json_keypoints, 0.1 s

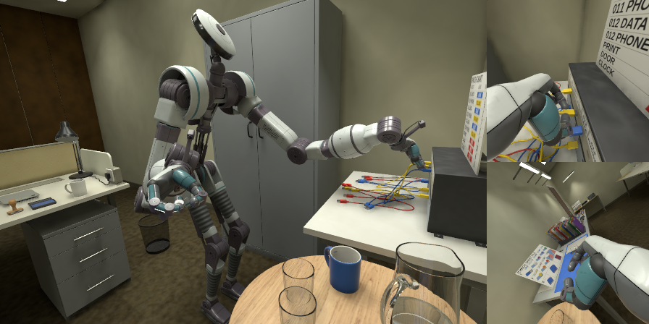R 535 -617 1041, 93 -16 -34, -17 -99 1, 6, tips 24 39 133, 26 77 136, 9 54 93. L 931 313 931, 54 7 -84, 12 -99 -1, 0, tips 21 -45 133, 27 -74 136, 9 -56 79. Base. Camera 908 -916 1251, -58 77 -24, 81 59 -7
{"right": {"points": [423.4, -598.1, 1082.2, 536.8, -604.2, 1041.4, 532.4, -630.3, 1041.5], "thumb": [24.2, 38.8, 133.3], "index": [26.3, 77.3, 135.7], "middle": [8.9, 54.0, 92.8]}, "left": {"points": [867.1, 304.3, 1031.8, 932.6, 302.7, 930.7, 930.2, 322.6, 930.8], "thumb": [21.3, -45.1, 132.6], "index": [26.5, -74.0, 136.2], "middle": [8.7, -55.6, 78.5]}, "base": [0.0, 0.0, 0.000]}

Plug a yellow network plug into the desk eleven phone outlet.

{"right": {"points": [425.1, -598.0, 1081.4, 538.5, -604.0, 1040.4, 534.1, -630.2, 1040.6], "thumb": [24.2, 38.6, 133.3], "index": [26.0, 76.5, 135.9], "middle": [8.9, 54.0, 92.9]}, "left": {"points": [877.4, 304.1, 1029.0, 942.5, 301.1, 927.8, 940.3, 321.0, 927.7], "thumb": [27.5, -64.7, 122.0], "index": [30.9, -53.8, 124.2], "middle": [8.7, -55.5, 78.6]}}
